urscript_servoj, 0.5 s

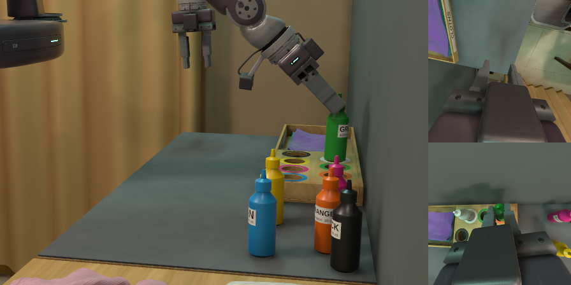R joints -9 53 34 41 -1 8 2, 731 -78 171, 69 11 -72, 15 -99 -1, 21. L joints 18 17 28 106 4 25 -111, 410 295 200, 8 0 -100, -100 -1 -8, 40. Torso joints 819. Base. Camera 724 -1203 337, -17 96 -21, 98 18 1
servoj([-0.1638, 0.9255, 0.5972, 0.7110, -0.0181, 0.1319, 0.0303]) # right
rq_move(198) # right
servoj([0.3121, 0.2975, 0.4825, 1.8493, 0.0624, 0.4329, -1.9324]) # left
rq_move(145) # left
set_torso([0.819])
set_base([0.000, 0.000, 0.0000])

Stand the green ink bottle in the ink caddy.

servoj([-0.2422, 1.0501, 0.5196, 0.6302, 0.0438, 0.1634, -0.0324]) # right
rq_move(213) # right
set_base([0.000, 0.000, 0.0001])
